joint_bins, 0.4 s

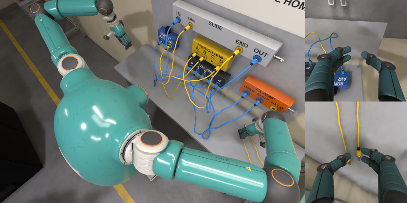R joints 71 82 -84 89 98 -59 -121, 460 -434 818, 4 7 -100, -77 63 1, 25, tips 0 -22 145, 12 20 146, -12 20 146. L joints 100 105 -75 132 106 -83 -40, 341 328 1058, 13 0 -99, 0 100 0, 25, tips 0 22 145, 12 -20 146, -12 -21 146. Torso joints 474. Base. Camera 11 -368 1675, 26 44 -86, 72 -68 -13

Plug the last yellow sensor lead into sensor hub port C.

130 103 134 91 137 119 110 51 128 128 128 128 128 128 128 128 128 128 128 128 128 128 128 128 50 128 128 128 128 128 128 128 128 128 128 128 128 128
